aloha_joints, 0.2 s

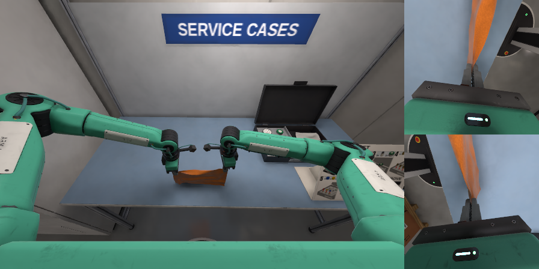R joints 66 35 -85 111 -107 91 -18, 475 -113 131, -9 -2 -100, 99 7 -9, 2. L joints 94 33 -120 115 -95 65 -4, 460 128 130, -8 0 -100, -99 -8 8, 3. Torso joints 782. Base. Head 0 46. Camera 137 0 724, 70 0 -72, 0 -100 0
[1.639, 0.577, -2.086, 2.013, -1.652, 1.129, -0.072, 0.03, 1.153, 0.611, -1.485, 1.943, -1.863, 1.586, -0.323, 0.02, 0.782, 0.000, 0.000, 0.000, 0.000, 0.798]

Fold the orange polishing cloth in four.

[1.652, 0.573, -2.051, 2.005, -1.536, 1.171, -0.156, 0.00, 1.160, 0.636, -1.457, 1.974, -1.770, 1.631, -0.275, 0.00, 0.782, 0.000, 0.000, 0.000, 0.001, 0.798]
